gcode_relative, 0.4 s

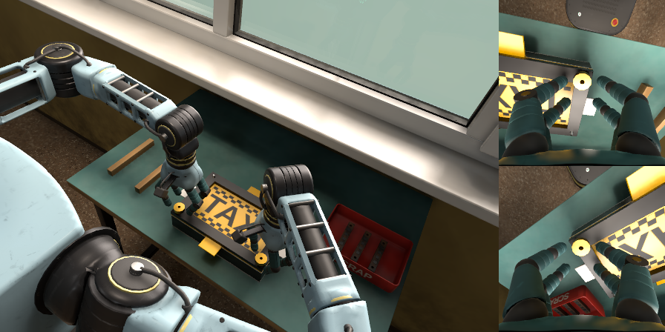R 363 -299 78, 0 0 -100, 50 86 0, 40, tips 18 -29 131, 19 28 132, -19 26 131, -19 -26 131. L 363 -66 78, 0 0 -100, -18 98 0, 40, tips 19 29 131, 19 -28 131, -19 -25 131, -19 25 130. Base. Camera -11 -420 731, 62 32 -72, 55 -83 10

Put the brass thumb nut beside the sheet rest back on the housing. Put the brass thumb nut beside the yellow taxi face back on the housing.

T1 G91 G1 X3.2 Y0.2 Z14.3 A-0.1 B0.2 C1.5 S40.2
T1 M100 (thumb) 0.1 0.9 0.2
T1 M100 (middle) 0.0 1.1 -0.3
T2 G91 G1 X3.1 Y2.0 Z15.2 A-0.1 B-0.2 C3.0 S40.5
T2 M100 (middle) 0.0 -1.4 -0.2
T2 M100 (ring) 0.0 1.4 -0.2
